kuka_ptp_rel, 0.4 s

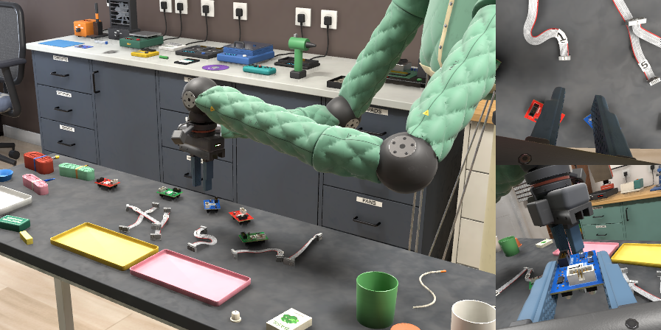R joints 21 17 -25 88 -73 56 -78, 791 12 959, 18 98 0, 98 -18 0, 39. L joints 46 31 -55 95 52 -99 82, 793 148 912, 2 1 -100, 55 -83 0, 29. Torso joints 837. Camera 942 1724 1521, -15 -93 -34, -99 16 0

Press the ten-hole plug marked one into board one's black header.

R: PTP_REL {A1 0.01, A2 0.03, A3 0.01, A4 0.04, A5 0.00, A6 -0.01, A7 0.06}
R: GRIP(29.4)
L: PTP_REL {A1 -3.31, A2 0.71, A3 0.95, A4 -2.82, A5 -2.77, A6 3.49, A7 9.22}
